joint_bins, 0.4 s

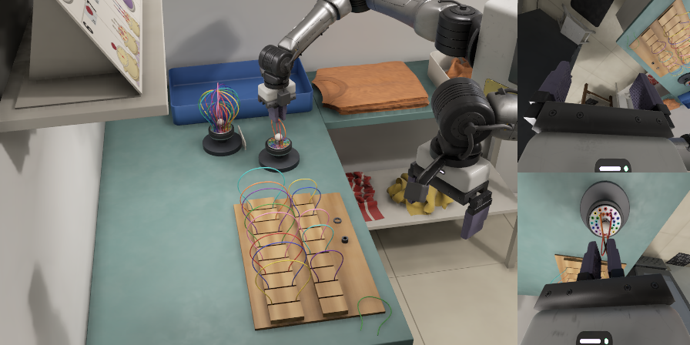R joints 91 99 -113 105 -96 69 -77, 317 -602 982, 0 0 -100, -99 11 0, 14. L joints 117 28 -104 67 112 -99 38, 620 212 1327, 0 0 -100, 0 -100 0, 94. Torso joints 428. Base. Camera 1278 666 1976, -46 -65 -60, -80 59 -3

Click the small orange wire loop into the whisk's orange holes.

128 129 126 128 127 126 128 37 128 128 128 128 128 128 128 255 128 128 128 128
